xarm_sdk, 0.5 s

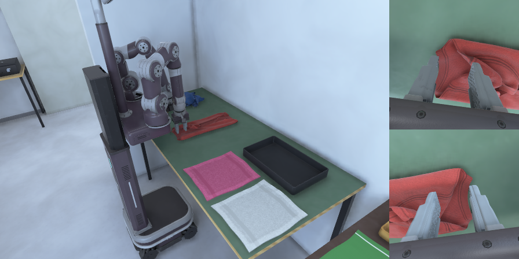R 240 -58 854, 3 15 -99, -100 6 -2, 43. L 249 79 857, 3 -16 -99, 100 -4 4, 43. Base. Camera -292 -1237 1629, 40 76 -52, 86 -51 -7
right.set_servo_cartesian([240.2, -57.8, 854.1, -178.7, 8.7, -93.1])
right.set_gripper_position(384)
left.set_servo_cartesian([249.2, 79.1, 856.9, 177.6, 9.1, 87.4])
left.set_gripper_position(390)
base.move(0.0, 0.0, 0.0)

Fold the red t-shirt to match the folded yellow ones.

right.set_servo_cartesian([231.7, -58.0, 816.6, -176.2, 5.8, -92.8])
left.set_servo_cartesian([244.2, 78.4, 818.9, 175.6, 6.2, 87.6])
base.move(0.1, 0.0, 0.0)
